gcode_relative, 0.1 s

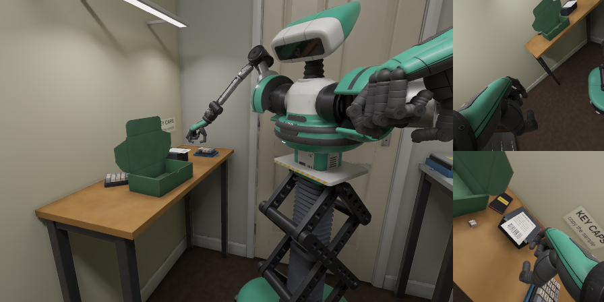R 250 -584 102, 1 0 -100, 87 -48 1, 17, tips 17 25 106, 17 69 108, 7 44 74, -10 40 66, -22 39 59. L 328 439 326, 1 0 -100, -65 76 -1, 16, tips 17 -25 107, 17 -69 108, 7 -43 74, -10 -40 66, -21 -39 60. Base. Camera 640 602 392, -42 -87 -26, -90 43 0

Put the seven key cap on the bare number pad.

T1 G91 G1 X0.0 Y0.0 Z0.0 A0.0 B0.0 C0.0 S16.6
T2 G91 G1 X0.0 Y0.0 Z0.0 A0.0 B0.0 C0.0 S16.0
